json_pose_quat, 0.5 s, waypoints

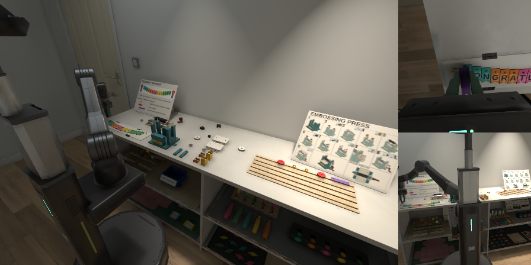R 452 571 58, 0 0 -100, 1 -100 0, 21. Base. Camera -308 -749 654, 75 45 -49, 52 -85 1
{"arm": {"position": [0.452, 0.571, 0.058], "rotation": [0.001, 1.000, 0.004, 0.000], "gripper": 0.021}, "base": [0.000, 0.000, 0.000]}

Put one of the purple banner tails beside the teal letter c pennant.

{"arm": {"position": [0.443, 0.603, 0.039], "rotation": [-0.001, 1.000, 0.004, -0.003], "gripper": 0.000}}
